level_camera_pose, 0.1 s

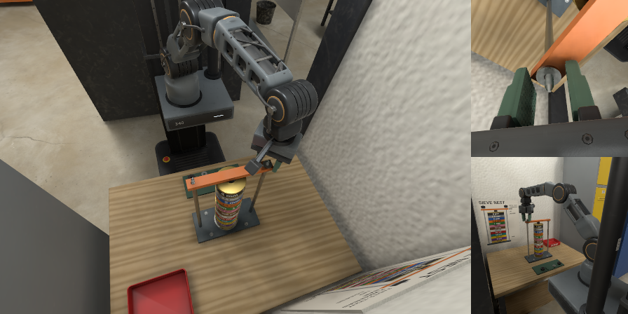R 119 454 308, -1 100 0, -91 0 42, 33. Base. Camera 807, 6 82 57, 100 -8 0
R530613327499600500409500542033 B500500500

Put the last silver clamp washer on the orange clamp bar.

R530608327
